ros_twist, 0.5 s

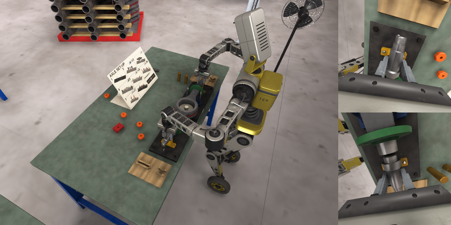R 372 -124 928, 0 -1 -100, 100 2 0, 35. L 364 439 926, 0 0 -100, 100 2 0, 35. Base. Camera 33 1084 1933, 30 -60 -74, -89 -46 1

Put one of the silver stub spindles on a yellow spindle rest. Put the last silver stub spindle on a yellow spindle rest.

right_twist: {linear: {x: -0.001, y: 0.012, z: -0.015}, angular: {x: 0.01, y: 0.01, z: 0.00}}
right_gripper: {position: 0.000}
left_twist: {linear: {x: -0.002, y: -0.016, z: -0.013}, angular: {x: 0.00, y: 0.00, z: -0.02}}
left_gripper: {position: 0.000}
cmd_vel: {linear: {x: 0.000, y: 0.000}, angular: {z: 0.000}}
